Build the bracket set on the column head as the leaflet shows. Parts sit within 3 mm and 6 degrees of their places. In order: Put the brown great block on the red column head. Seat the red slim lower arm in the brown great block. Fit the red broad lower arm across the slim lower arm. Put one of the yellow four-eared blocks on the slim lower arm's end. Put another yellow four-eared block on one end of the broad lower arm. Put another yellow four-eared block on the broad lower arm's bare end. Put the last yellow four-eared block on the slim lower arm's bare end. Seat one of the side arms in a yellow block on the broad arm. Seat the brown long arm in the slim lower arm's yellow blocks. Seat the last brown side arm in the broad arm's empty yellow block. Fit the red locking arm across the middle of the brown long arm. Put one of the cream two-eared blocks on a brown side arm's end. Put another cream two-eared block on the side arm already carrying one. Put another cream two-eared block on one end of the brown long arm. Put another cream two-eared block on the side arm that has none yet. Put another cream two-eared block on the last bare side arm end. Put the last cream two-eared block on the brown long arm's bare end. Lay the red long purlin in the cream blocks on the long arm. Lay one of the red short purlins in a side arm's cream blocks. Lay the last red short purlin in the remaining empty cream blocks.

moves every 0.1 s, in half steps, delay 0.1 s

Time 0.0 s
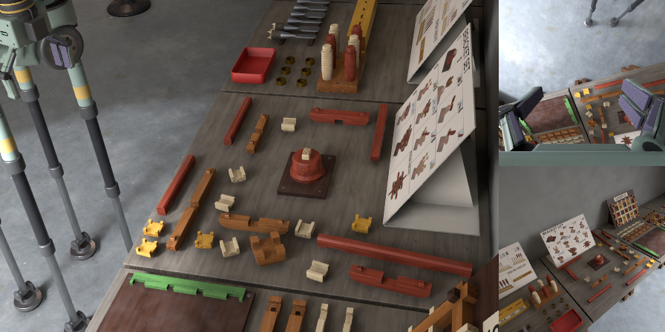C538 R389651517500600500553500585120e311633535

hold
R510510498500504500500
R522526494500508500500
R542548487500514500500
R560566482500522500500e528498475
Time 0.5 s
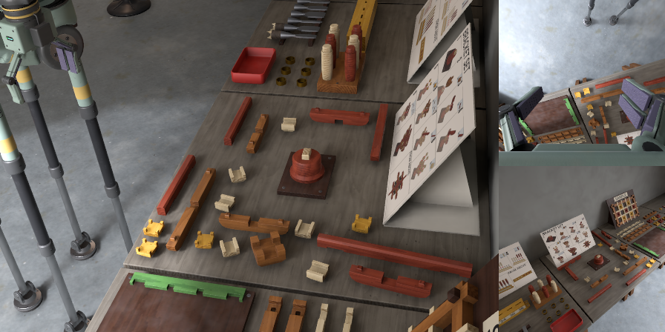C538 R393657516500600500558500581120e313634533

R571580480500526500500e537496470
R574582479500526500500e540498467
R577584478499528497500
R575582477499528497500
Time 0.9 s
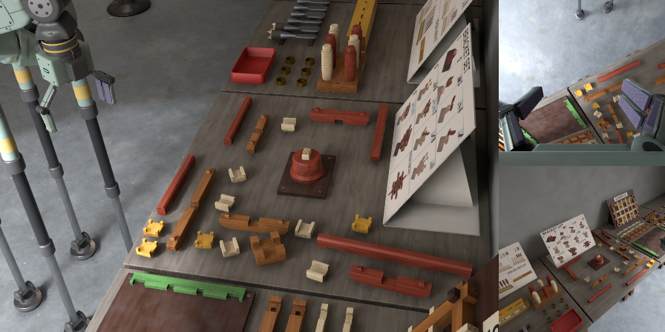C538 R406671512499600501571500570120e320633528

R574584479499528497500
R576584480498528499500
R577584478498526499500
R577582478499526497500
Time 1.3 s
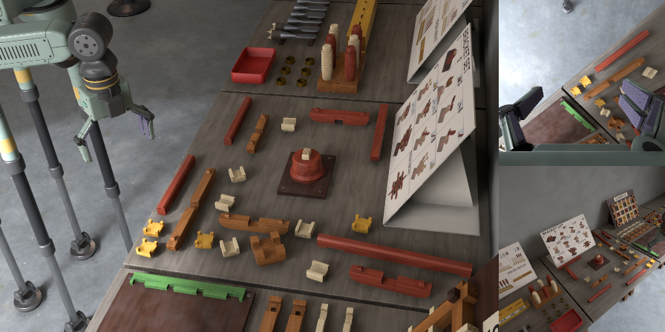C538 R422689507499600500584501555120e332635519

R575584477499528497500
R577584478499528497500
R574582479499526497500
R569576479499526497460
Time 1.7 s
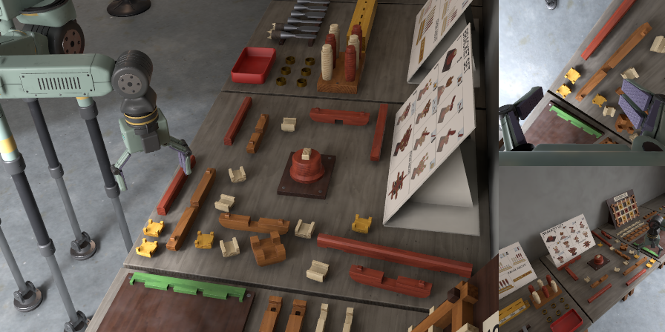C538 R440709502499600501594501535120e351642510

R557562483498522499460
R542546487498514499460
R523524492499508497460
R508510497499504497460
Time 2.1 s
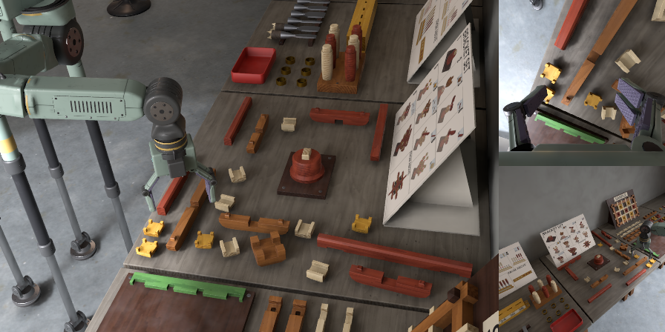C538 R449719500499600501597501524102e360647506

R502502501498500499467
R500500500
hold
hold
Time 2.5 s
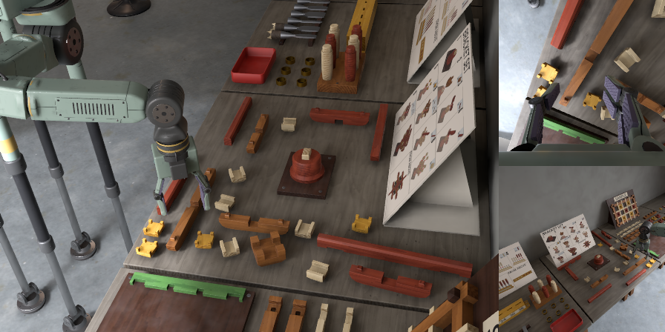C538 R449719500499600500597501524071e360647506

hold
B501500500
B509500500
B522501500
B537502500
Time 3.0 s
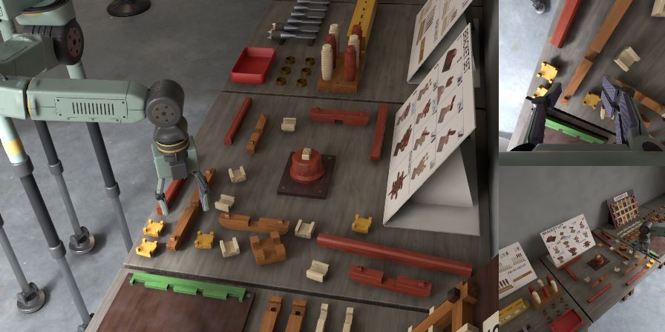C538 R450719499500600500597500524069e361647506

B549502499
B557502499
R500500500 B561502499
B560502500
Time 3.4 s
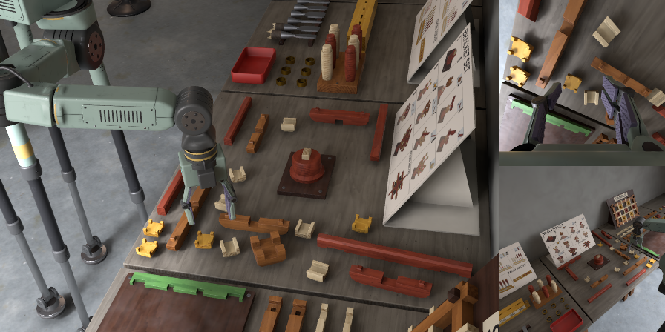C538 R469719488500600500597500524069e383647493

B554502500
B544502500
B531502499
B517501500
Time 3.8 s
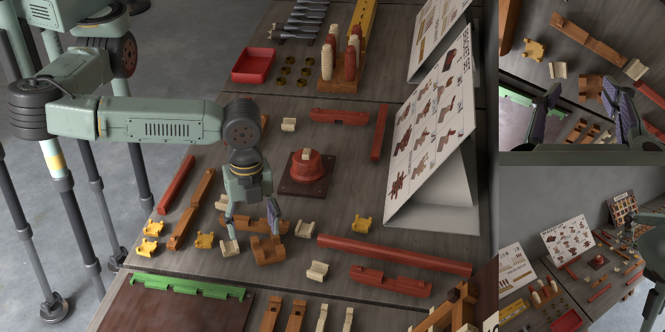C538 R487720477499600500597501524069e398647485

hold
hold
hold
hold
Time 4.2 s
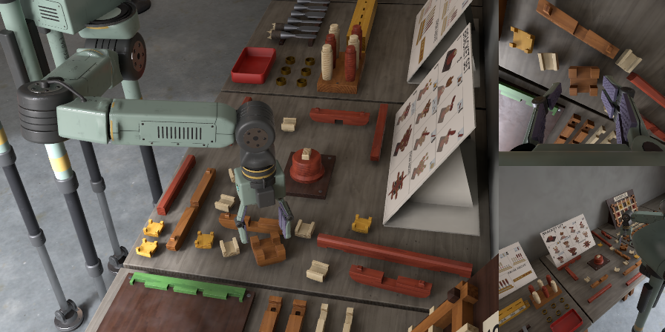C538 R490719476500600500597500524069e401647483

hold
hold
R505516498
R508534497
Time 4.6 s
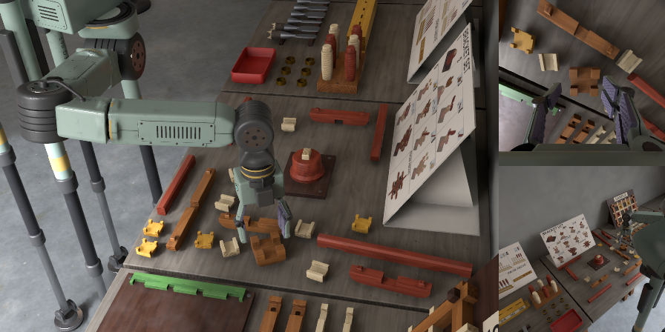C538 R490719476500600500597500524069e401647483

R508550497
R504554500
R500542500
R499528502
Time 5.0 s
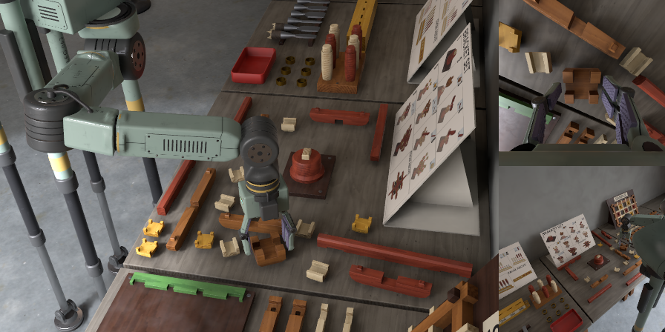C538 R492730475499600500597501523069e403653481

hold
R500504500
hold
R500500500500500500460
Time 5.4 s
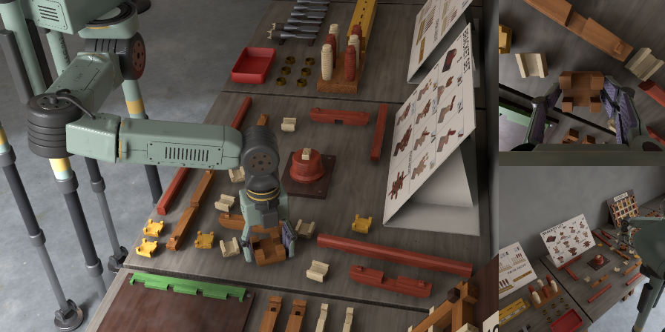C538 R492732475500600500597500524069e403654481

R500500500500500500460
R500500500500500500460
R500500500500500500460
R500500500500500500490
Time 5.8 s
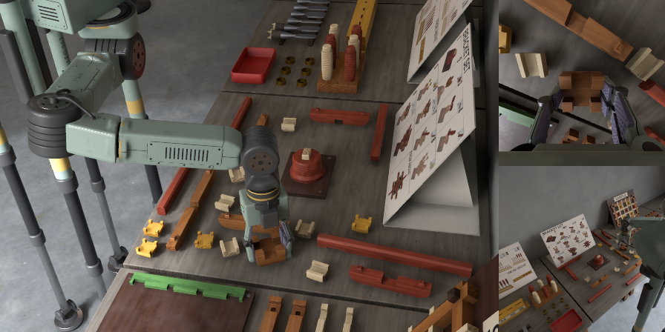C538 R492732475500600500597500524057e403654481

R500500500500500500490
R500500500500500500490
hold
hold
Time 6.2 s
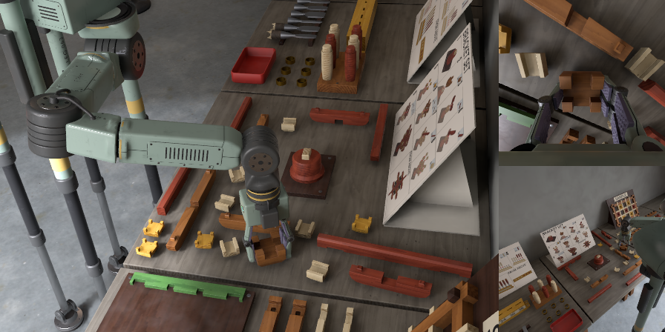C538 R492732475500600500597500524057e404654481

hold
R499480502
R503458508500496500500
R512440529500486500500
R521438552500474500500
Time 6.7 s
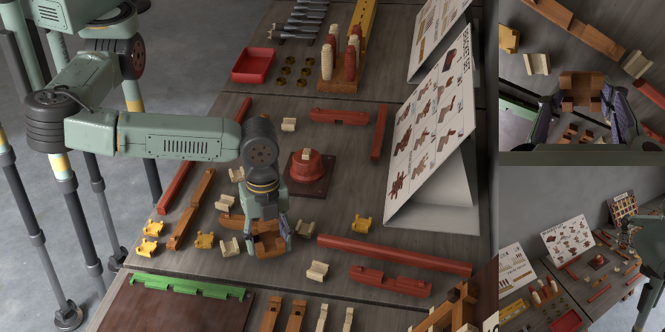C538 R493725478500600500596500528057e404650482

R526448567500466500500
R530460578502462501500
R531468580502462501500
R532472579500462500500
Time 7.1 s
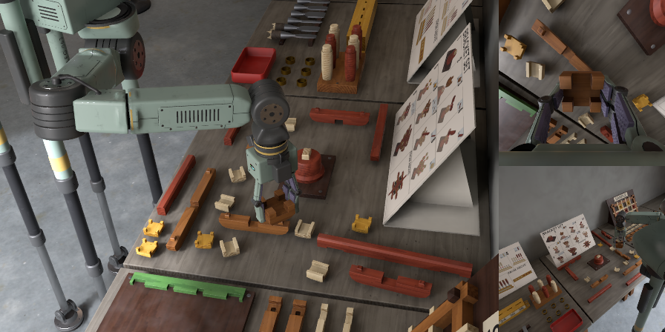C538 R499715493500600500585500552057e410645482

R530476578500462500500
R530480578502460501500
R532484579502460501500
R532490579500462500500
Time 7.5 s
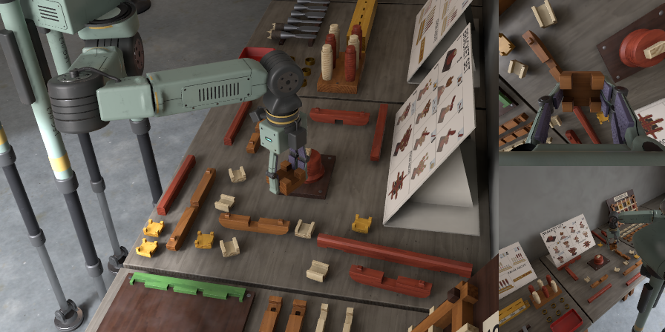C538 R505711510499600500567501574057e419644483

R530494578500464500500
R530498578503462499500
R530500578503460499500
R529500575500462500500
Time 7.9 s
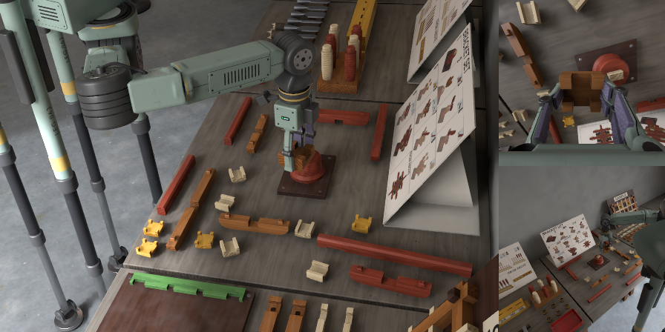C538 R511710526500600500544500590057e432644485

R525502565500470500500
R520504550500476500500
R512510529501484498500
R505514515
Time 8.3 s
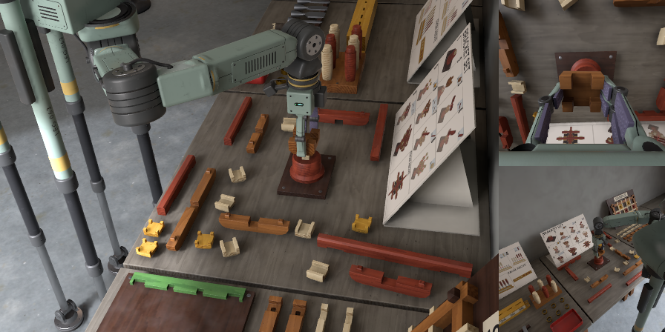C538 R516711537500600499527501596057e441645487

R502510505
R502504501
hold
hold
R500504500
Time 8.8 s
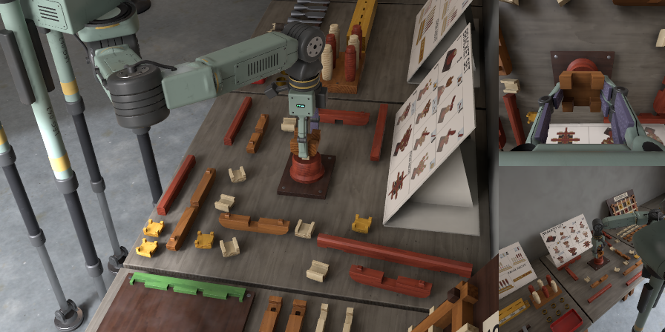C538 R516713538500600500526500596057e441646487

R501508503
R501512503
R502514501
R500516500
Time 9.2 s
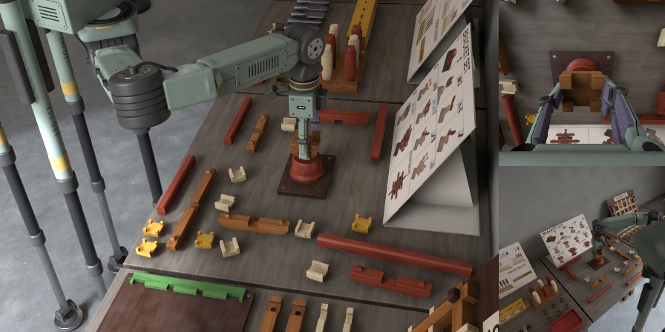C538 R516715538500600500526500596057e442647487

R500516500
R500510500
R500504500
hold
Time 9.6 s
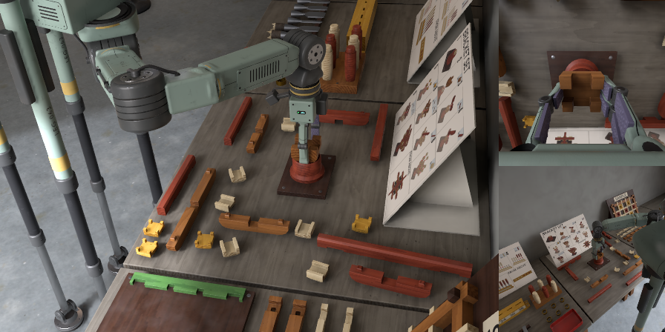C538 R516717538500600499526501596057e442648487

hold
R500502500501498498511
hold
R500502500500500500500
hold
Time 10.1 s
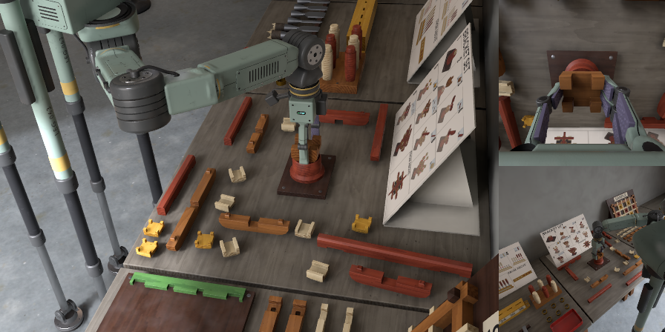C538 R516718538501600500526500597068e442648487

hold
hold
R500488500
R500468500
R502452496500504500500
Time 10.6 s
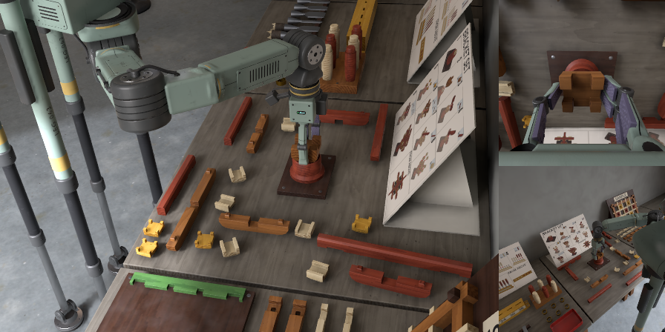C538 R516716538500600500526500597068e442647487

R502448490500510500500
R505456483500520500464
R508474475500528500500
R511490468500534500500
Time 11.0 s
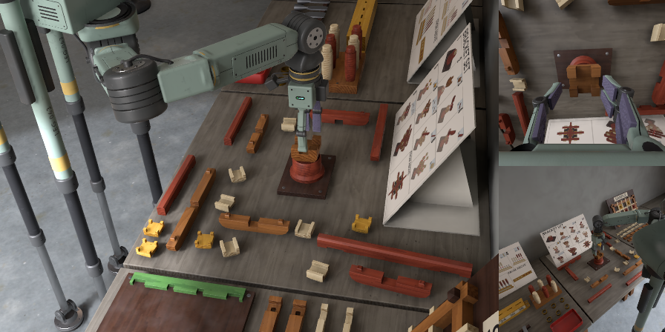C538 R517706535501600499536500593066e440642488

R510498465500538500500
R510500465500540500500
R510500465500540500500
R510500465500540500500
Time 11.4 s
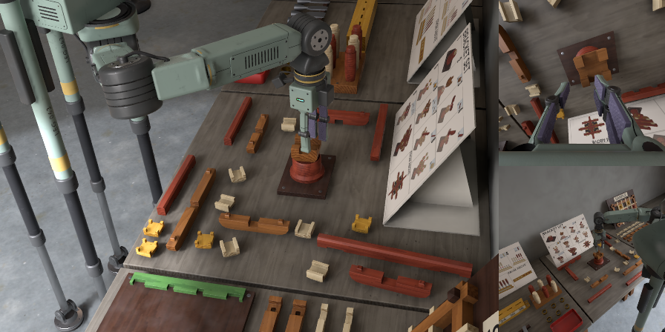C538 R519705528500600500560500580034e438641487

R511500463500540500500
R511500463500540500500
R510500465500538500500
R510500465500538500500e497488503
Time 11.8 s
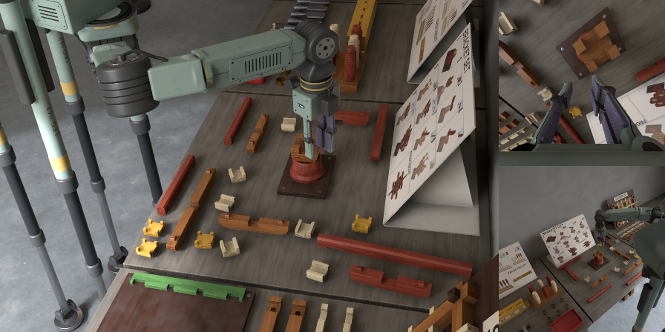C538 R522705521500600500581500559032e437640487

R510500465500538500500
R510500465500540500500
R512500466500540500500
R513500464498540499500
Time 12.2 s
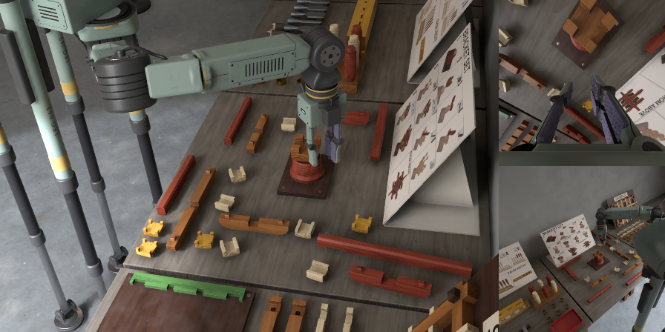C538 R523705514500600500593500537032e437639488

R510500465498538499500
R510500465500540500500
R510500465500540500500
R511500463500540500500
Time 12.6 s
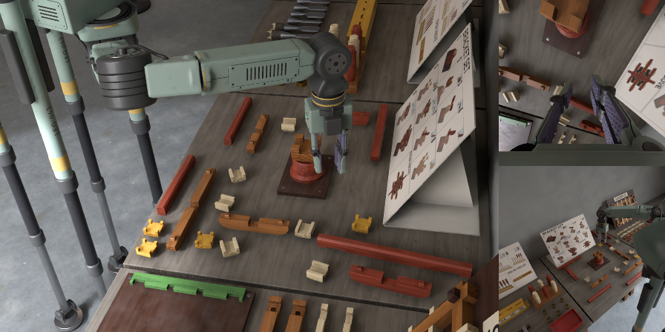C538 R526705506500600500600500505032e438638488

R510500465500538500500
R510502465498538499500
R510502465498538499500
R510504465500540500500
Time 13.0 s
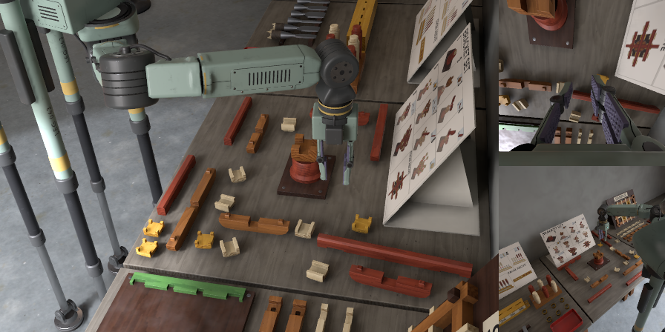C538 R528706498500600500597500476032e439638489

R510508465501538498500
R512510466501538498500
R510512465500538500500
R510512465500540500500
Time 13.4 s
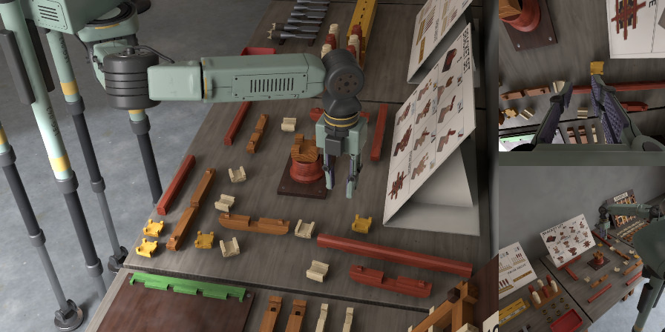C538 R531707491500600501586500450032e441639489

R510512465498540499500
R510512465498540499500
R512514466500538500500
R512514466500538500500
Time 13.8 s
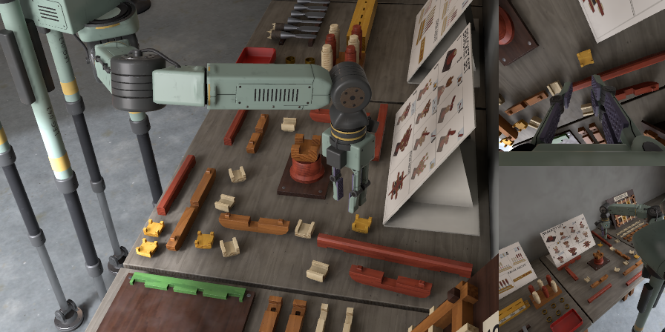C538 R533710484500600500568500427032e443641489

R510514465500538500500
R510512465498540499500
R510512465498540499500
R510512465500540500500
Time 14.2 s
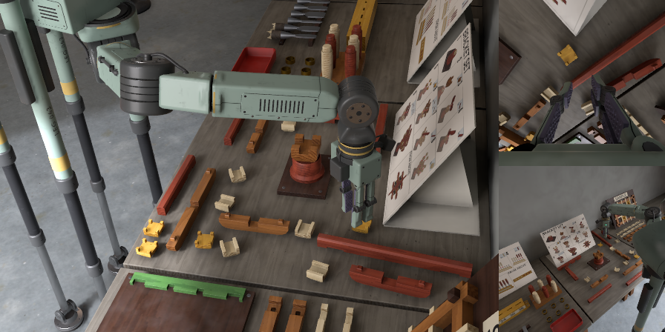C538 R535713476500600500545500410032e447643490

R510512465500538500500
R510514465500538500500
R510514465498540499500
R510514465498538499500
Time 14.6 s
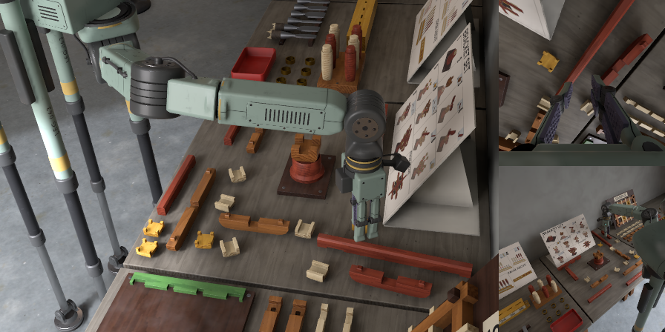C538 R537715470500600501521501402032e450646491

R510512465500538500500
R510512465500538500500
R512512466498540499500
R510512465497540501500
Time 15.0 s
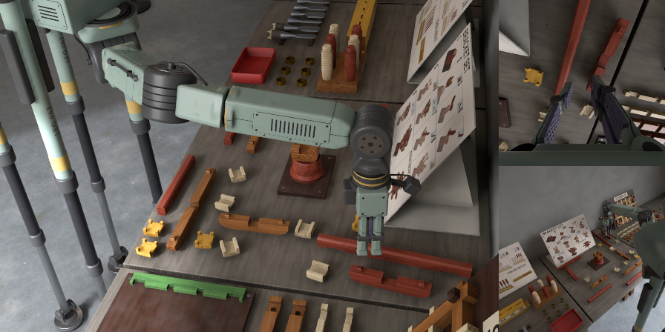C538 R540718462500600501489501401032e456650493

R511512468499536502500
R510512472500530500500
R506508481498522499500
R503504488498512499500
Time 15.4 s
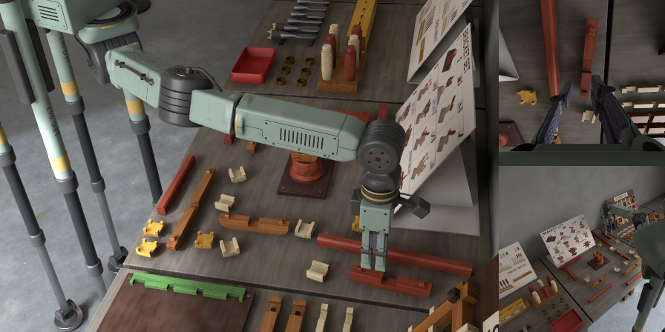C538 R542720456500600501466501406032e461653495

hold
hold
hold
hold
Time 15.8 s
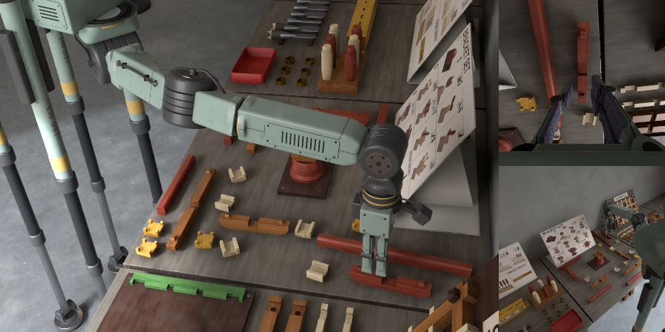C538 R542721454500600500461500408032e462654496

R500512500
R498524499
R498534499
R500534500
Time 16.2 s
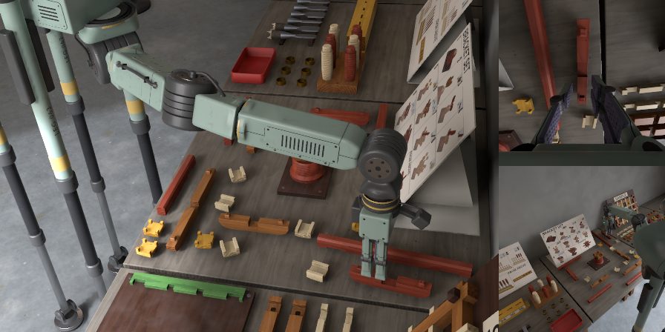C538 R542724454500600500461500408032e462655495

R502530501
R500522500
R500510500
hold
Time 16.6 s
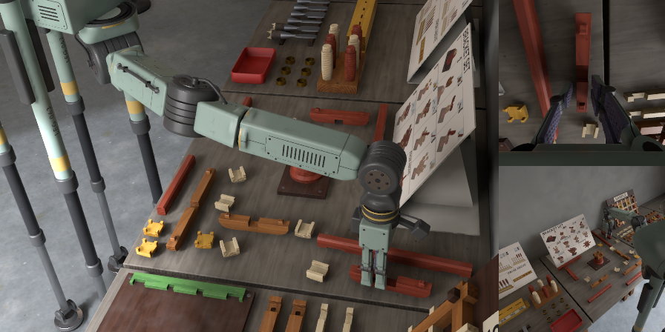C538 R542730454500600500461500408032e462659495

R500500500
R500500500500502500468
hold
R500500500500500500500
hold
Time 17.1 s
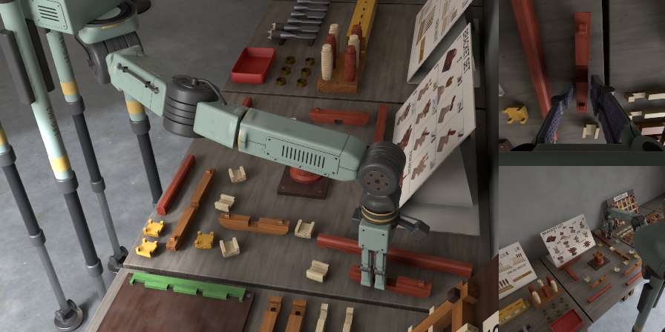C538 R542730454500600500460500408024e462659495

hold
hold
hold
hold
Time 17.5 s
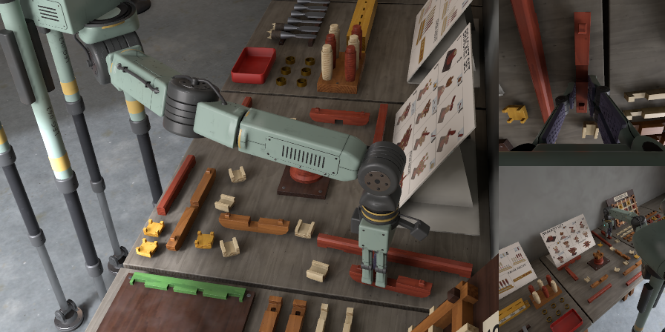C538 R542730454500600500461500408019e462659495

hold
hold
R499488502500498500500
R497474507500496500500
R493464523500486500500
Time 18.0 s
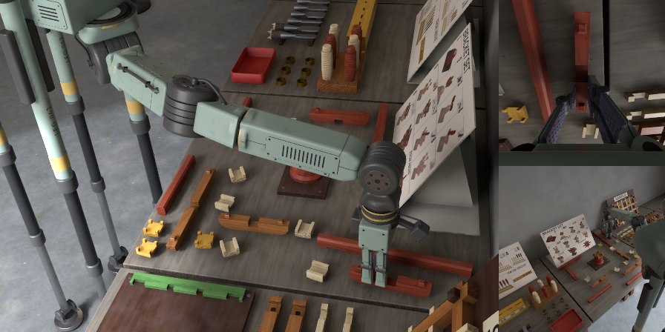C538 R542729454500600500461500408019e462658495

R485462541500474500500
R481460555500464500500
R478458562502462501500e454448490
R477458564502460501500
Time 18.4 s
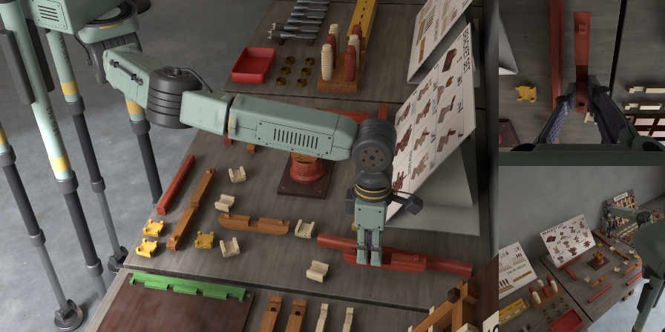C538 R539720463501600499481499402019e452647491

R477458564502460501500
R478458562502460501500
R478460562502460501500
R477460564502460501500
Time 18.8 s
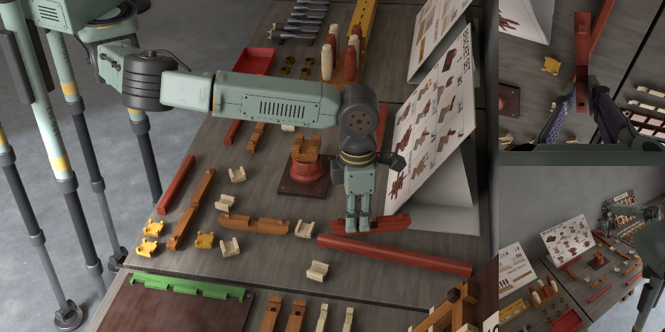C538 R534712477501600499510499400019e444638490

R477462564502460501500e475494492
R478466562502460501500e473500491
R479472561502460501500e479510489
R480478563502460501500e483516489
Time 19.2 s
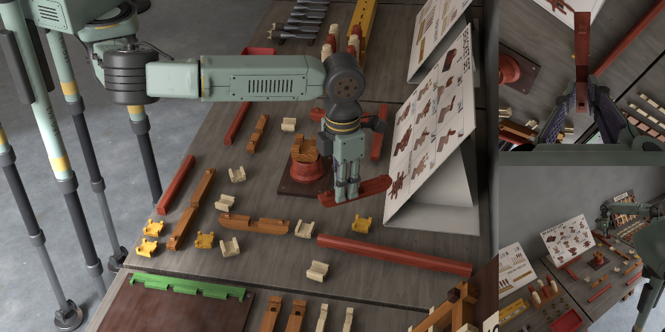C538 R529704490501600500538499408019e438637489

R478486562502462501500e486512492
R477492564502460501500
R478496562499460502500
R477498564500460500500
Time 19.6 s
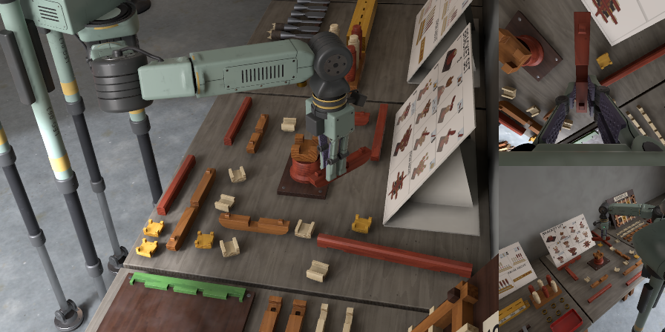C538 R524701504501600500563500422019e435638488

R479500565502460501500
R478500562502460501500
R478500562502460501500
R478500562500462500500
